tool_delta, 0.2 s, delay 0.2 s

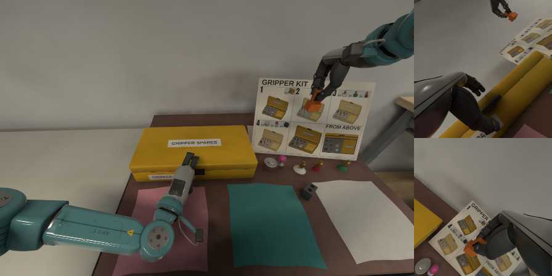R 292 184 390, 1 99 17, 3 -17 98, 10, tips 14 33 124, 19 56 126, 3 58 125. L -45 423 317, 17 62 77, -14 79 -60, 70, tips 15 -4 124, 21 -89 125, 4 -89 126. Base. Head -14 41. Camera 496, 0 66 75, 100 0 0

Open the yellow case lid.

R500500500500500500490t503524491i500483493m500495498 L498494505500500500499t500500500i500500500m500500500 B500500500 E499500
